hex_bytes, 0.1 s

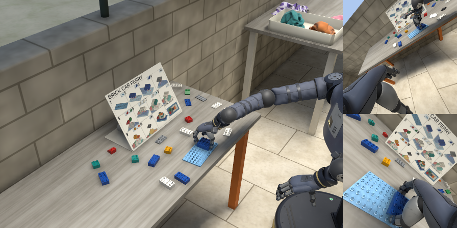R 157 1147 1394, 0 100 0, -86 0 52, 57, tips 15 9 124, 24 81 125, 7 81 125, -10 43 56, -22 42 51. L 449 1013 921, 0 100 0, 91 0 -42, 96, tips 15 12 123, 21 -106 124, 4 -106 125, -13 -107 122, -28 -104 102. Base. Camera 1177, 0 57 82, 100 0 0

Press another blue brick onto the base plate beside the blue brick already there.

7FC80483F8008008008ED800800800800800800800800800800800800800800800800800800800800800000800800800800800800800800800800800800800800800800800800
